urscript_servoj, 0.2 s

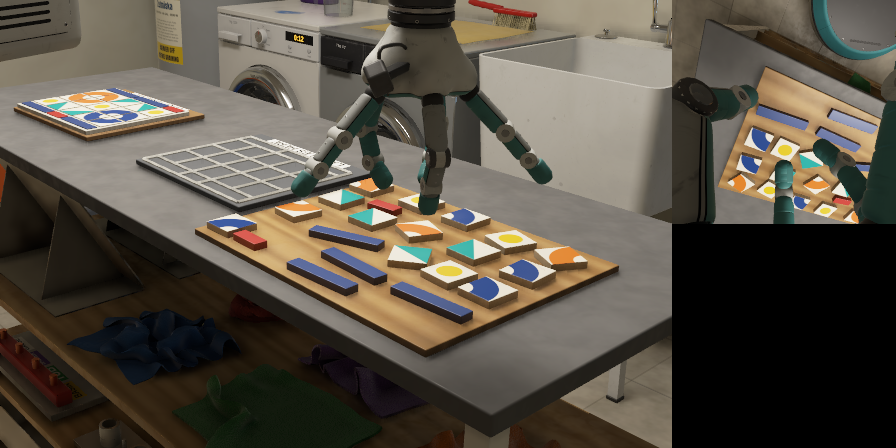R joints 62 32 116 0 32 -106, 278 -414 168, 0 0 -100, 73 69 0, 64, tips 0 -47 147, 113 -36 129, 21 29 147, -21 29 147, -113 -36 129. Torso joints 868. Base. Camera -452 -782 436, 79 49 -36, 53 -85 1
servoj([1.0878, 0.5611, 2.0266, 0.0059, 0.5533, -1.8480])
rq_move(152)
set_thumb([0.000, -0.047, 0.147])
set_index([0.113, -0.036, 0.129])
set_middle([0.021, 0.029, 0.147])
set_ring([-0.021, 0.029, 0.147])
set_little([-0.113, -0.036, 0.129])
set_torso([0.868])
set_base([0.000, 0.000, 0.0000])

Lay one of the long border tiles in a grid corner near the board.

servoj([1.0690, 0.6014, 2.0099, 0.0060, 0.5302, -1.7072])
rq_move(172)
set_thumb([0.000, -0.036, 0.146])
set_middle([0.018, 0.025, 0.146])
set_ring([-0.018, 0.025, 0.146])
